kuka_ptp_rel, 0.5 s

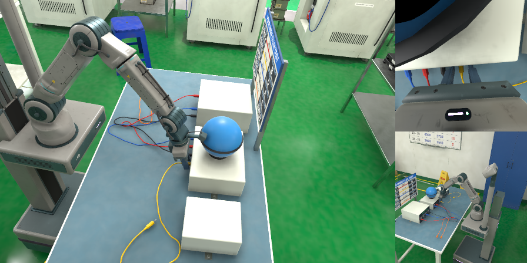R joints -4 33 -12 104 18 31 -25, 616 -39 53, 24 2 -97, 9 -100 0, 31. Torso joints 443. Base. Camera 714 -714 904, -7 71 -71, 98 17 7

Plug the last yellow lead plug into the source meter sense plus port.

PTP_REL {A1 -0.21, A2 -2.07, A3 -0.59, A4 0.40, A5 -0.76, A6 1.67, A7 0.37}
GRIP(31.6)
